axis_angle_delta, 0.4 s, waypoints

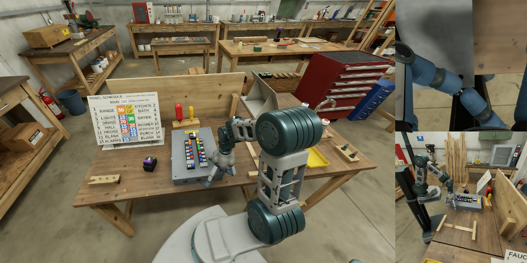R 272 -245 75, -1 3 -100, -98 -18 0, 5, tips 0 -12 127, 111 0 149, 0 12 127, -110 0 149. Base. Head -38 43. Camera 6 113 753, 58 -45 -68, -61 -79 0

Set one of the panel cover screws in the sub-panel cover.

position: 0.0 -0.1 -0.7; rotation: 1.00 0.05 -0.07 0.6; gripper: 0.1; thumb: 0.0 0.1 -0.1; index: 0.1 0.0 -0.1; middle: 0.0 -0.3 -0.2; ring: -0.1 0.0 -0.1
base: 0.0 0.0 0.0
